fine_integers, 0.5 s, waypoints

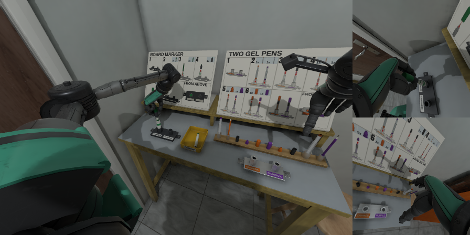R 596 33 227, 0 0 -100, 100 0 0, 96, tips 15 -12 123, 21 106 124, 4 106 125, -13 107 122, -28 104 102. L 421 562 133, 1 1 -100, 66 -76 0, 12, tips 15 -32 124, 23 -59 125, 6 -59 126, -10 -43 56, -22 -42 51. Base. Camera 128 65 493, 53 62 -58, 71 -70 -10
59573,3255,22720,22212,22214,-9,9600,1492,-1203,12306,2112,10564,12425,394,10632,12533,-1256,10667,12163,-2816,10435,10223,42099,56205,13287,-29399,-10974,-137,1243,1534,-3166,12415,2350,-5923,12536,640,-5895,12563,-996,-4322,5564,-2184,-4173,5120,0,0,0

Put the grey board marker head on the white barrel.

59560,3252,22723,22214,22216,-3,9600,1492,-1200,12307,2112,10562,12425,393,10631,12533,-1256,10666,12164,-2816,10434,10224,42039,56122,12988,-29414,-11016,-120,46,1715,-4765,11961,2197,-5101,12244,560,-5200,12263,-1009,-4353,5539,-2146,-4171,5124,-2,-1,3
